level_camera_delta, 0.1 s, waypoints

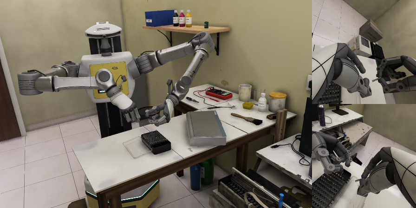R -125 488 1069, 22 96 18, 58 1 -81, 0, tips 19 44 122, 20 60 124, 7 48 70, -11 45 62. L -71 490 1092, -95 23 -22, -30 -37 88, 5, tips 17 -35 123, 18 -66 124, 7 -47 80, -11 -44 71. Base. Camera 649, -2 36 93, 100 6 0

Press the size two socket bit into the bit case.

R500490540497501511500t501504498i501495498m500500500r500500500 L500470500500499499501t500500500i500499500m500500500r500500499 B500500500
